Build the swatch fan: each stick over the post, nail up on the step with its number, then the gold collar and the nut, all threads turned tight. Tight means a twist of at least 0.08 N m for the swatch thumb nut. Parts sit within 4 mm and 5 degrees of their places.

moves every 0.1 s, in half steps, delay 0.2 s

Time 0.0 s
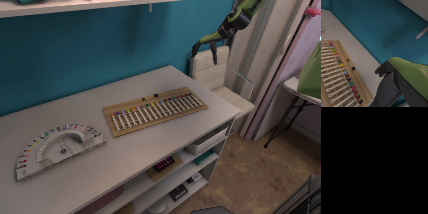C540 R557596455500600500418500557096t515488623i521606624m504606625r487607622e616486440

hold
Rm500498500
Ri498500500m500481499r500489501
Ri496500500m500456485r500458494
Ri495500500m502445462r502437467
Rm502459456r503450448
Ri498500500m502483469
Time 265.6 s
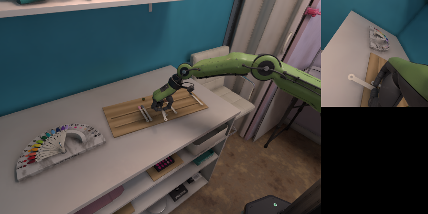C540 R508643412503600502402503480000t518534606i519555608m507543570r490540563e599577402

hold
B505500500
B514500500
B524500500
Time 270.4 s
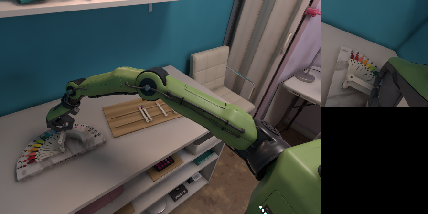C540 R407646378500600500400500490000t518534606i519555608m507543570r490540563e499578368

R497506499
R499506498500502500500
R500506500
R500506500
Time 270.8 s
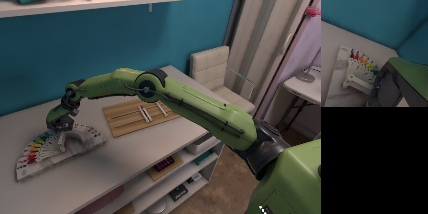C540 R407648378500600501400500491000t518534606i519555608m507543570r490540563e499579367

R502506499501500502500
hold
R500500500
hold
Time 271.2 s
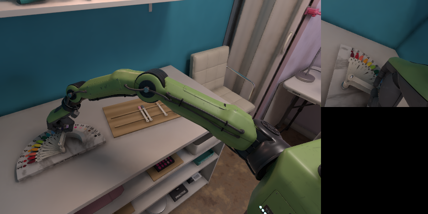C540 R407649378499600501400499491000t518534606i519555608m507543570r490540563e499579368

hold
R503508501500502500500
R507516501
R509520500497502499500
R507518501
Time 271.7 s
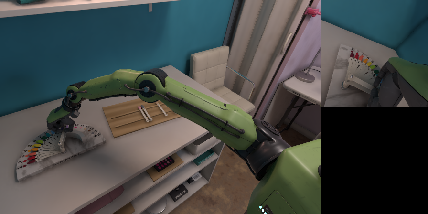C540 R407650379499600501400499492000t518534606i519555608m507543570r490540563e499579368

R504516500498504501500
R504514500
R502508499
hold
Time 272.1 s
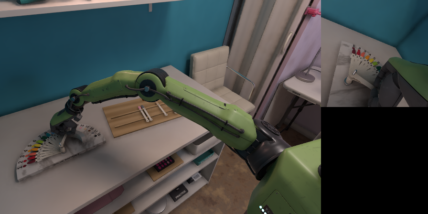C540 R408653379499600500400499494000t518534606i519555608m507543570r490540563e499580369

R500500500
hold
Ri500499500
Rt500501500
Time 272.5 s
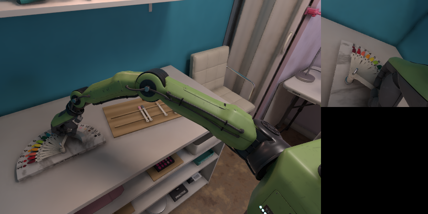C540 R408654379499600500400499494000t518534606i519555608m507543570r490540563e499580369

Rt500499500i500501500
Rt500497500i500502500
Rt500496500i500504500
Rt500498500i499506500m500500502r500500501
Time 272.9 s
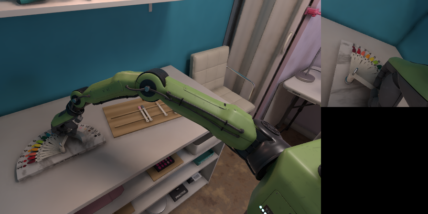C540 R409654379499600500400499494001t518534606i519556608m507543570r490540563e499580369

Rr500500502
Rm500500503r500500503
hold
Rm500500502
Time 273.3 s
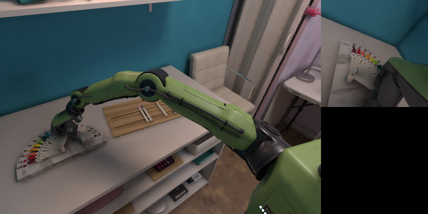C540 R409654379499600500400499494006t518531606i518561608m507543572r490540564e499580369

hold
R500494500
R500488500
R500480500498498501500
R504472503498496501500
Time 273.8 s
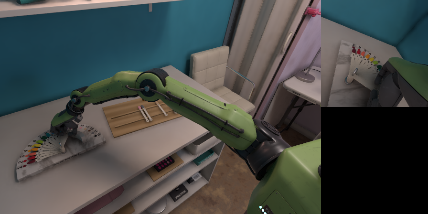C540 R408653379499600499400499494006t518531606i518562608m507543574r490540566e499579369

R519460526497490499500
R537452553496484500500
R552470571495482498500
R561498575496482497500
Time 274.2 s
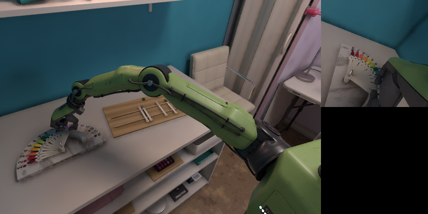C540 R412646384499600497401499487006t518531606i518562608m507543574r490540566e504576375

R563512576498480496500
R565510575497480499500
R566508577496480502500
R563510572496480502500
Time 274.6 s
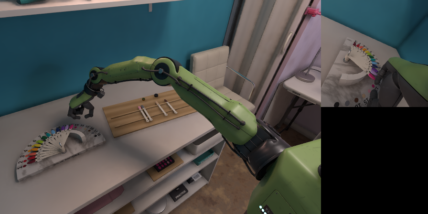C540 R425646400501600495404499473006t518531606i518562608m507543574r490540566e512578388

R541508543
R513504514
hold
hold
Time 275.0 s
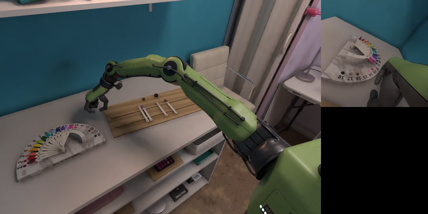C540 R434648411500600493406498465006t518531606i518562608m507543574r490540566e518582395

hold
hold
B497500500
B487500500
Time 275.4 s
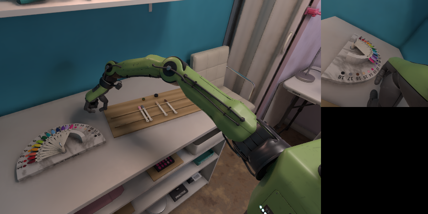C540 R433648410501600493406498465006t518531606i518562608m507543574r490540566e518582395

B473500500
B459500500
B449500500
B442500500
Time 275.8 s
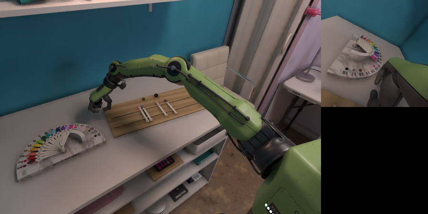C540 R443648413501600493406499465006t518531606i518562608m507543574r490540566e527582398

B438500500
B438500500
B443500500
B451500500
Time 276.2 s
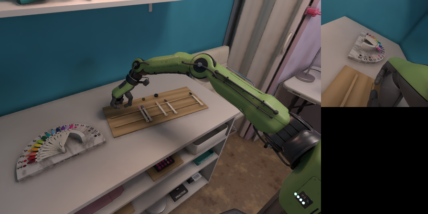C540 R467648422501600493406498465006t518531606i518562608m507543574r490540566e552582406

B462500500
B474500500
hold
hold
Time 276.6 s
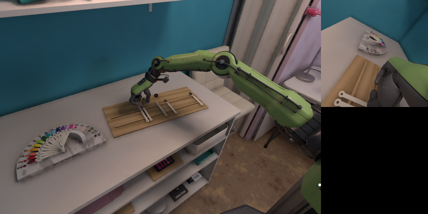C540 R484647427500600493406498465006t518531606i518562608m507543574r490540566e568582411

hold
hold
hold
hold
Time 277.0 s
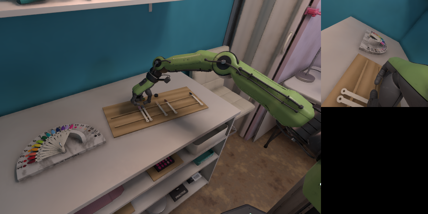C540 R484648427501600493406498465006t518531606i518562608m507543574r490540566e568582411

hold
hold
R504532503501506502500
R507562505504510503500
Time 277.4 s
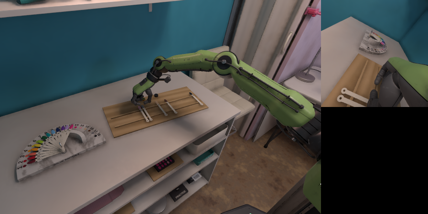C540 R484648427501600493406498465006t518531606i518562608m507543574r490540566e568582411

R506566504505508502500
R502548499508504503500
R499532498508502503500
R500522500505504502500
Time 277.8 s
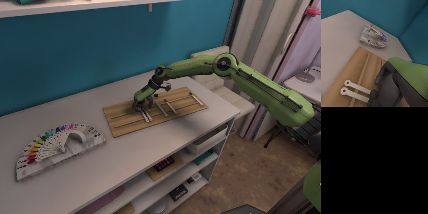C540 R485660428499600497405498470006t518531606i518562608m507543574r490540566e569585413

R500518500503506501500
R500514500t500498500i500502500
R503506501
R504504500500498500500t500496502i500503500
